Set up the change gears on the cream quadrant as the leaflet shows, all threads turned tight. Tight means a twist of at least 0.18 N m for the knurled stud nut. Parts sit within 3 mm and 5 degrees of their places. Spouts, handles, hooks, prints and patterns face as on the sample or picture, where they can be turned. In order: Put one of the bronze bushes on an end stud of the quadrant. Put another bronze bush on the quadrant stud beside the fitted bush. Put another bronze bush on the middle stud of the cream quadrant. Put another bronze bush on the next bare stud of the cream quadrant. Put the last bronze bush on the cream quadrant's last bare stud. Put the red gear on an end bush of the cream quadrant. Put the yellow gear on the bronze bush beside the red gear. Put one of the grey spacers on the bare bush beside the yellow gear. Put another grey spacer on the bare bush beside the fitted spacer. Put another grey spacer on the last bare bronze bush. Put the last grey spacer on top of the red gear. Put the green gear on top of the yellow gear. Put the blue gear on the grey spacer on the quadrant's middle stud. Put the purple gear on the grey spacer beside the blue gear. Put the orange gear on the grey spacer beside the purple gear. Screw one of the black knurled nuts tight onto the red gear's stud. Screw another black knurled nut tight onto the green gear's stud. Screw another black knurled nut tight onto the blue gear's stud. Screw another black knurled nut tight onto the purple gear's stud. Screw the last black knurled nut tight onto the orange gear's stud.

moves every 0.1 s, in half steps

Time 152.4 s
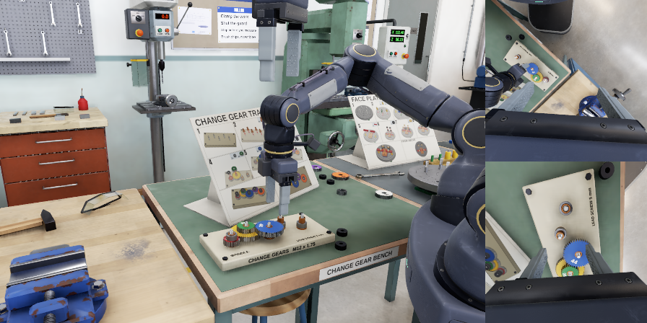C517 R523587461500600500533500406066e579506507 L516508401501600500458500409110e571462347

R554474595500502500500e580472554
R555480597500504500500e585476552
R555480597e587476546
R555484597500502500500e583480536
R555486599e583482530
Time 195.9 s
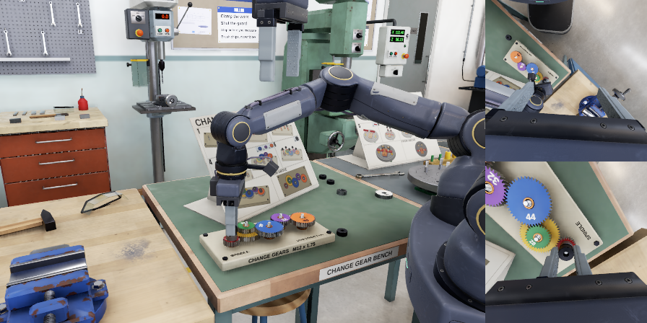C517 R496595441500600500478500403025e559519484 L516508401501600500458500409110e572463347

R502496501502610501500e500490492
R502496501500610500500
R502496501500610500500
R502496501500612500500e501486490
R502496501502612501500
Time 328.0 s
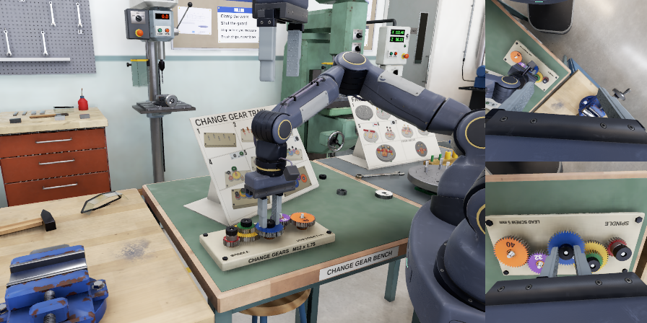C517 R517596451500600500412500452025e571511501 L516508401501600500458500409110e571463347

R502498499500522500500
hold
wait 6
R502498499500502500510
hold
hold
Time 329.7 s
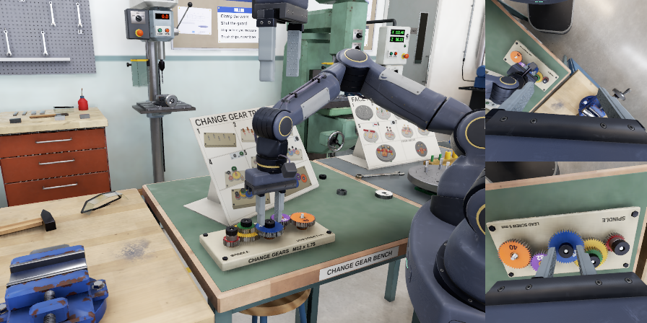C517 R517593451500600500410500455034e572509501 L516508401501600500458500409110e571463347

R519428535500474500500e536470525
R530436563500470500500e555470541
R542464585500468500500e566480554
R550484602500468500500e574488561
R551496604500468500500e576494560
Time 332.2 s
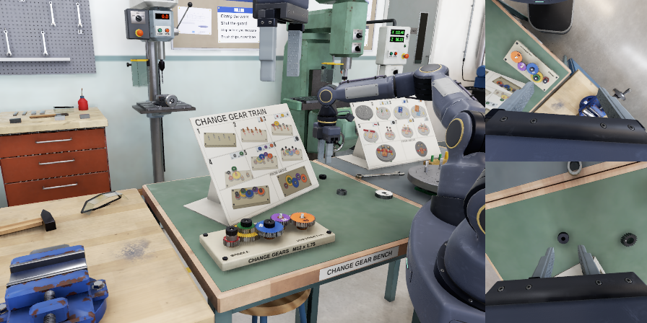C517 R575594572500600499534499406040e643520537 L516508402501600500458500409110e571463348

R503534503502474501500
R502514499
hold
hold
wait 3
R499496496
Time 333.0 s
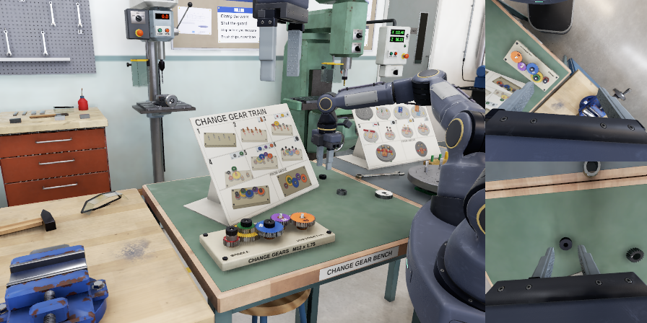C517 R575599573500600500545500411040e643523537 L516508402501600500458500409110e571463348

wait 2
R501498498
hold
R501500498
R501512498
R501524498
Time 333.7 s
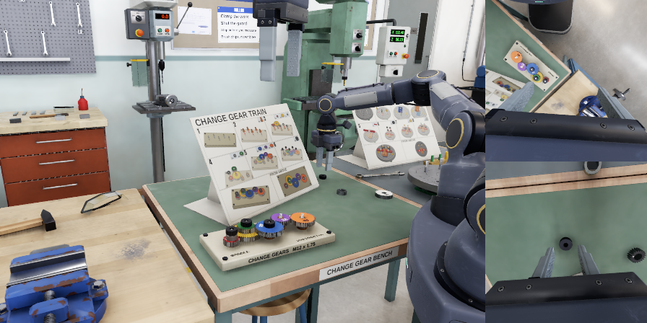C517 R575600573500600500545500411040e643523537 L516508402501600500458500409110e571463348

R501534498
R501536498500500500488
R501530496
R501520496
R501510498
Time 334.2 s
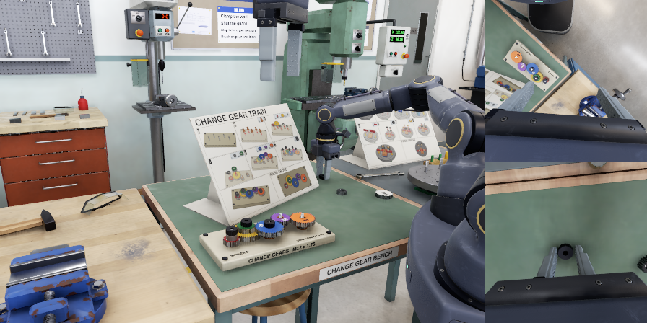C517 R575608573500600500545500411031e642527538 L516508402501600500458500409110e571463348

R501502498
hold
R501496498500500500472
hold
R501498498
hold
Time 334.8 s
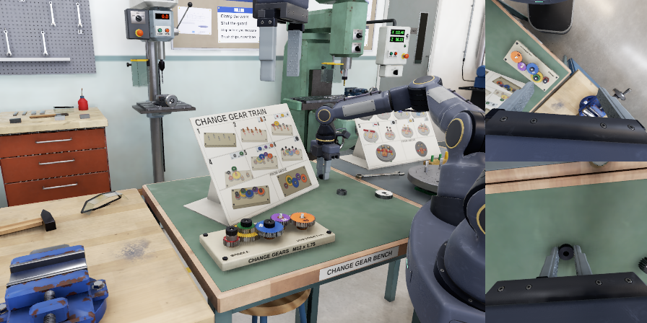C517 R575608573500600500545500411025e642528538 L516508402501600500458500409110e571463348

hold
hold
R501474496500494500500
R501450496500488500500e506480495
R498420491500478500500e509466492
R494404484500468500500e505456489
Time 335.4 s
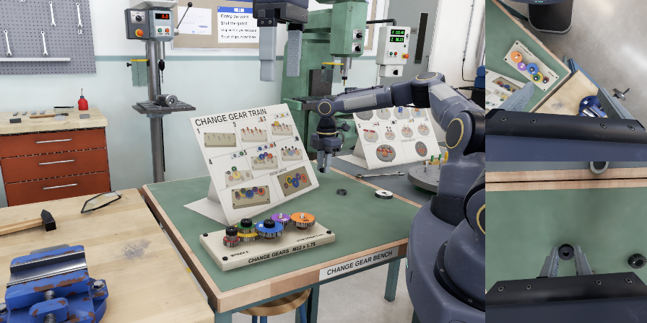C517 R575600572500600500552500415025e643524538 L516508402501600500458500409110e571463348

R486396469500460500500e502450486
R481410451500460500500e500456485
R471440429500462500500e495466488
R461466410500462500500e490476493
R458488400500462500500e484488497
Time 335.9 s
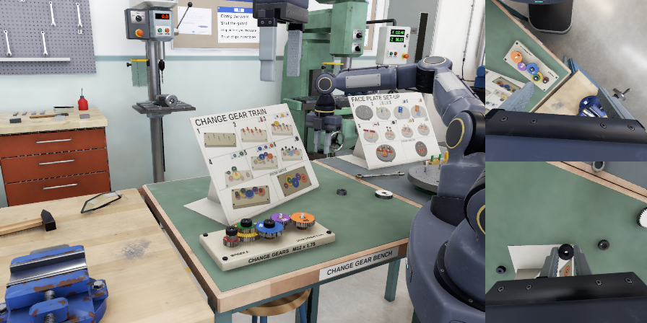C517 R568581558500600500579500438025e642513534 L516508402501600500458500409110e571463348

R457498398500460500500
R455502395498460499500
R455502395498462499500e460504503
R456502394500462500500e456506502
R455502395499460502500e449508502
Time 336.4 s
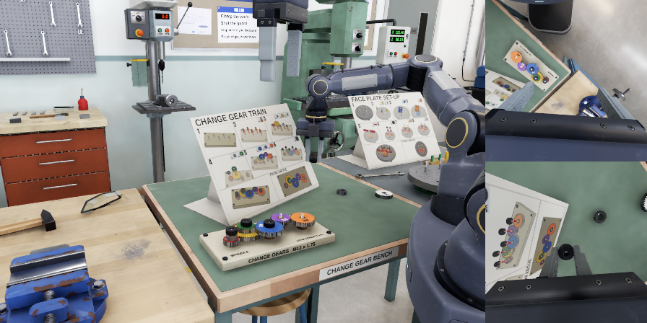C517 R556581532501600500595500469025e634512534 L516508402501600500458500409110e571463348

R455500395499460502500e442504498
R457502398498460499500e436512498
R457502398500462500500e429514494
R455502397500462500500e422510488
R457500396500462500500e421510484
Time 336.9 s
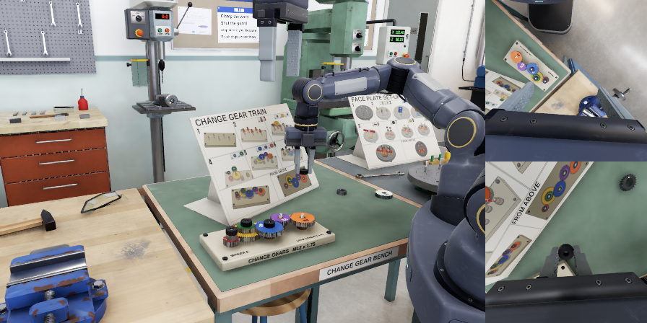C517 R544582505500600500600500506025e616514533 L516508402501600500458500409110e571463348

R459502399498462499500e419512479
R457502396499460502500e416516474
R457502398499460502500e414516467
R456502400500462500500e414518460
R455506402500462500500e415522457
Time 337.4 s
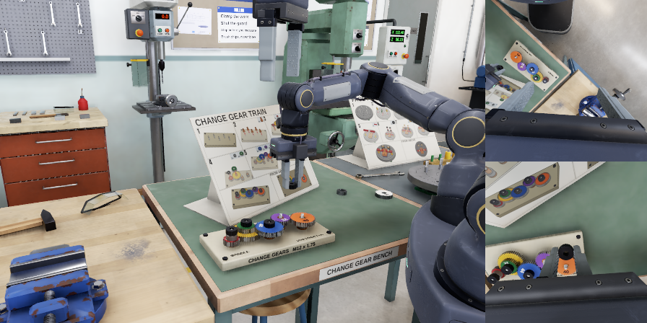C517 R532583478500600500592499540025e594518525 L516508402501600500458500409110e571463347

R463522412500462500500
R472534430499462502500
R484538456498464501500
R493530479498466501500
R499518496500480500500
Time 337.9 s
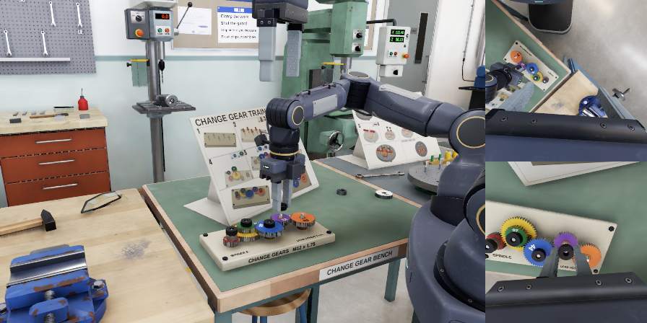C517 R525591462500600500573500568025e581524517 L516508401501600500458500409110e571463347

hold
hold
hold
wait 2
R503498503
hold
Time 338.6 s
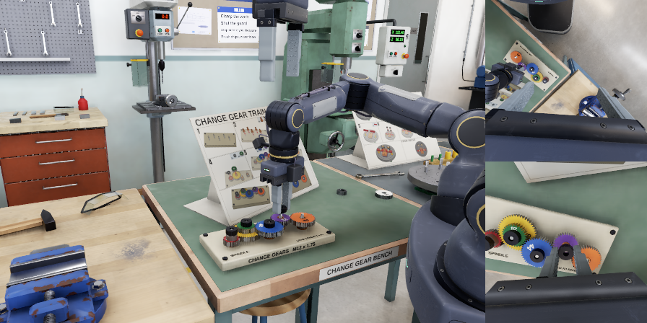C517 R526592463500600500571500570025e580524517 L516508401501600500458500409110e571463347

hold
hold
R501502498
R501506498
R501508498
R501510498
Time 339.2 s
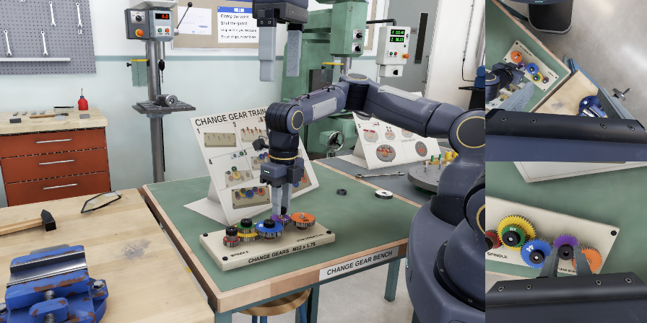C517 R525593463500600500571499570025e580525517 L516508402501600500458500409110e571463347

R502510499
R502510499
hold
hold
hold
R502504499500526500500e503508505
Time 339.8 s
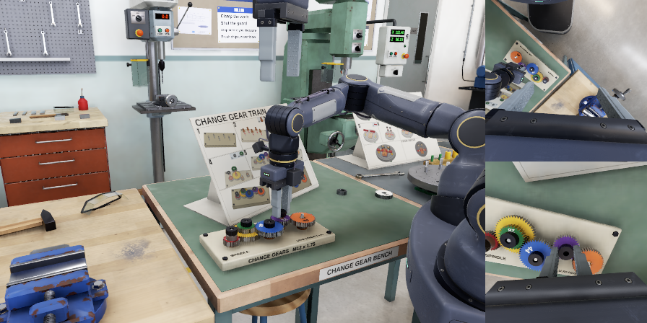C517 R525594463500600500571500570025e580526517 L516508402501600500458500409110e571463347

R502502501500556500500
R502502501500584500500e499496498
R502500501500602500500
R502500501500610500500e501484496
R502500501500612500500e501486496
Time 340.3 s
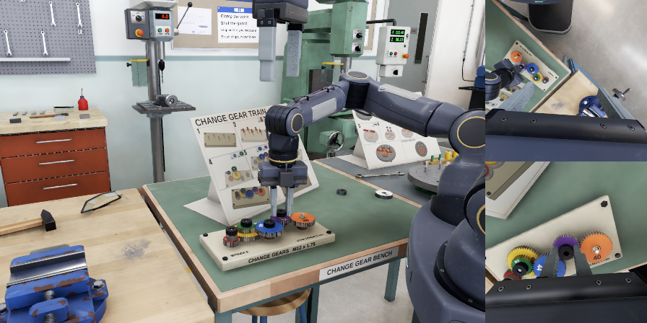C517 R525594463500600500600500503025e580523517 L516508401501600500458500409110e571463347

R502498501502610501500
R502498501502612501500e501484496
R502498501500612500500
R502498501500612500500e501486496
R502498501502610501500
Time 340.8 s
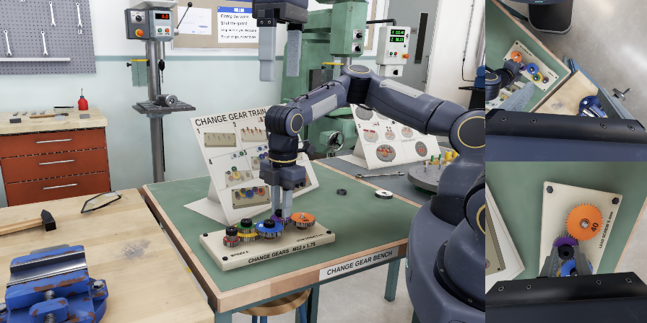C517 R525594463500600500565499424025e580519516 L516508401501600500458500409110e571463347

R502498501502612501500e502482494
R502498501502610501500
R502498501502610501500e500482492
R502498501502612501500
R502498501500610500500e501478490
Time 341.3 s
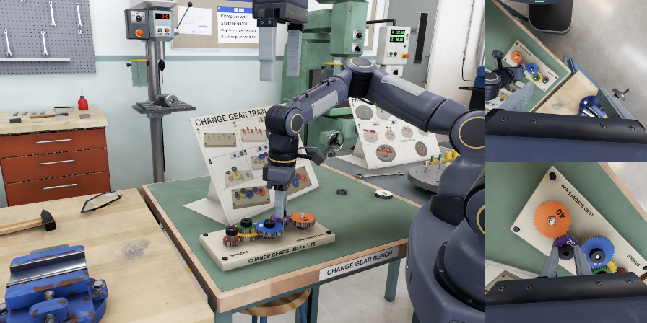C517 R525594463500600500461500408025e581514513 L516508402501600500458500409110e571463347

R502498501500612500500
R502498501502612501500e499480489
R502498501502610501500
R502498501500610500500
R502498501500610500500e500478485
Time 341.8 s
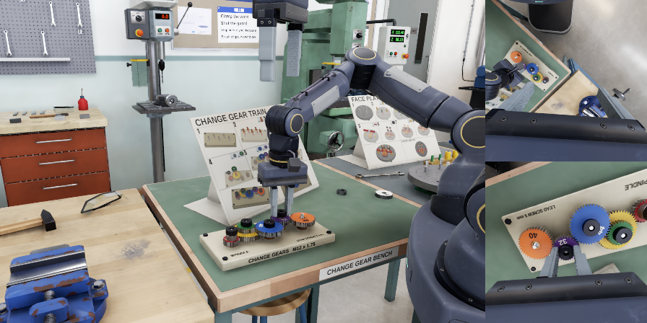C517 R525594463500600500401500484025e581507510 L516508402501600500458500409110e571462347

R502498501502610501510
R502498501500594500506e499484487
R502498501500572500509
R504498501500540500500
R502498501502510501500
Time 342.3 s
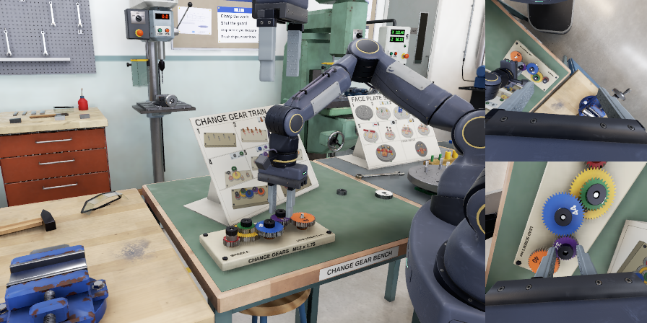C517 R525594463500600500416500554033e581503507 L516508402501600500458500409110e571462347

R502498499500474500500
R502498499500444500500e497518510
R502500499500418500500
R502500501500400500500e497526516
R502500499500390500500
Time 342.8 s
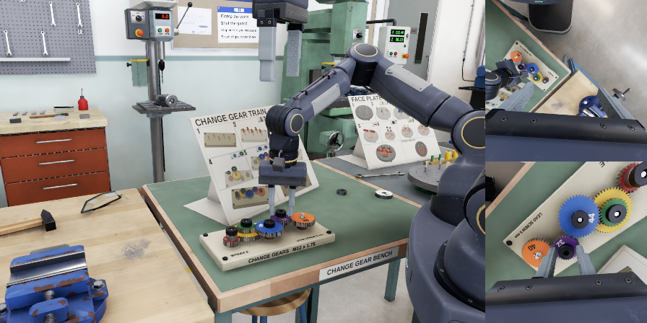C517 R525594463500600500400500503034e581506510 L516508402501600500458500409110e571463347

R502498499500388500500e497528516
R501498498500386500500
R502500501500390500500e499526512
R502500501500388500500
R502498499500388500500e499526512
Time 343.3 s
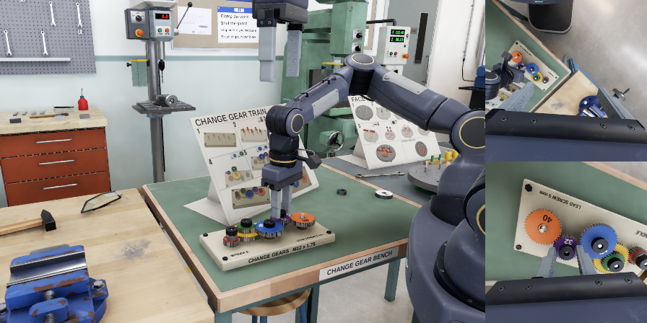C517 R525595463500600500445500417034e581513513 L516508401501600500458500409110e571463347

R501498498500388500500
R502500501500388500500e497526510
R502498499500388500500
R502498499500388500500e498524508
R502500499500388500500
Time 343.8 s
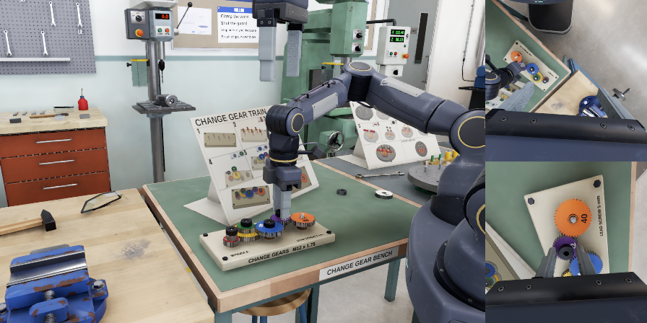C517 R525594463500600500541500409034e581518515 L516508402501600500458500409110e571462347

R502500501500386500500e498520506
R502498501500388500500
R502498499500388500500e498522506
R502498501500388500500
R502500501500388500500e498522506
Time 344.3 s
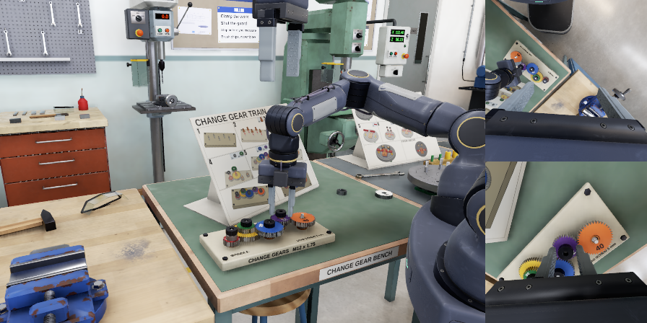C517 R525594463500600500599500488034e580523517 L516508402501600500458500409110e571463347

R502500499500388500500
R502500499500386500500e499516504
R500498500500390500500
R500498500500388500500e499518504
R502498499499388502500
